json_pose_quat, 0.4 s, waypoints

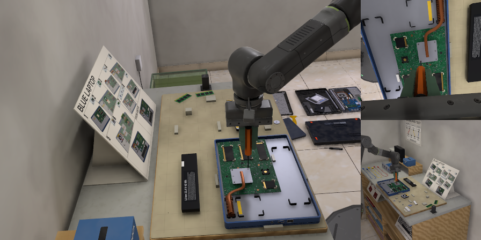R 457 405 128, 0 0 -100, 92 40 0, 17. Base. Camera 226 1138 724, 42 -72 -55, -89 -44 -10
{"arm": {"position": [0.457, 0.405, 0.128], "rotation": [0.002, -0.548, -0.837, -0.001], "gripper": 0.017}, "base": [0.000, 0.000, 0.000]}

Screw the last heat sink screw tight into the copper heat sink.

{"arm": {"position": [0.458, 0.405, 0.132], "rotation": [0.001, -0.313, -0.950, 0.003], "gripper": 0.000}}
